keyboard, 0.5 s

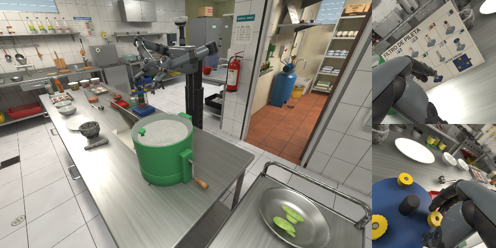R -427 417 1389, 1 100 1, -99 1 -12, 40, tips 16 21 123, 26 76 125, 6 78 125, -13 40 66. L -230 391 1182, 0 100 0, 57 0 82, 96, tips 17 13 122, 29 -106 123, 6 -107 125, -13 -40 67. Base. Camera 656, -2 51 86, 100 3 0

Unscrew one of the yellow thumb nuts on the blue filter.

R> a18 w7 x5 middle 0 -2 -1 B 0 0 0.2
